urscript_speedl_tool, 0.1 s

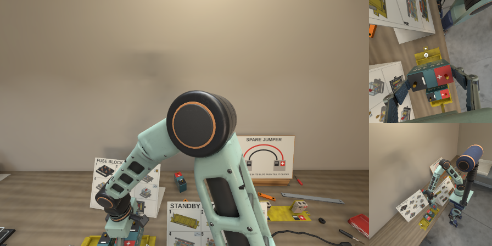R -207 618 233, 0 100 0, -1 0 -100, 109. Base. Camera 797, 0 44 90, 100 0 0

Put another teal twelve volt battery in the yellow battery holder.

speedl(in_tool([-0.004, 0.003, 0.016, -0.02, -0.01, -0.05]), a=5)
rq_move(75)
set_base([0.000, 0.000, 0.00])
